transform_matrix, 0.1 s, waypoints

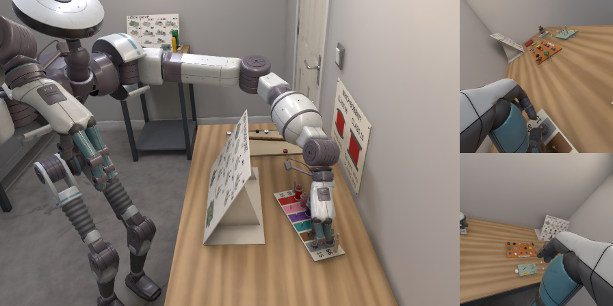R 637 -292 1269, 0 1 -100, 100 0 0, 119, tips 21 -14 152, 30 130 154, 6 130 155. L 906 203 844, 4 -4 -100, -64 76 -6, 8, tips 24 -38 133, 27 -78 135, 9 -54 92. Base. Camera 1231 -547 1643, -56 64 -53, 77 64 -4
right matrix: 0.000 1.000 0.002 0.637 1.000 0.000 0.005 -0.292 0.005 0.002 -1.000 1.269; gripper: 0.119; thumb: 0.021 -0.014 0.152; index: 0.030 0.130 0.154; middle: 0.006 0.130 0.155
left matrix: -0.763 -0.645 0.042 0.906 -0.646 0.762 -0.038 0.203 -0.007 -0.056 -0.998 0.844; gripper: 0.008; thumb: 0.024 -0.038 0.133; index: 0.027 -0.078 0.135; middle: 0.009 -0.054 0.092
base: 0.000 0.000 0.000

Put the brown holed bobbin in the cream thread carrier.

right matrix: 0.000 1.000 0.001 0.637 1.000 0.000 0.000 -0.291 0.000 0.001 -1.000 1.269
left matrix: -0.764 -0.644 0.040 0.886 -0.645 0.763 -0.039 0.229 -0.005 -0.056 -0.998 0.875; gripper: 0.007; middle: 0.009 -0.054 0.093
